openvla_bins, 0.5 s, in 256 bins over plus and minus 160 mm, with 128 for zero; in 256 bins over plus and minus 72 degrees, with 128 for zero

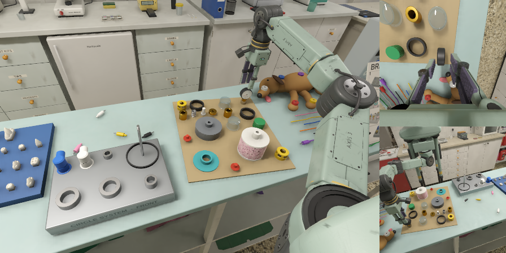R 242 -183 853, -6 72 70, -22 -69 69, 34. Base. Camera 558, 5 -72 -69

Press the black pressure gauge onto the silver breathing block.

127 152 147 127 130 130 72 128 128 128
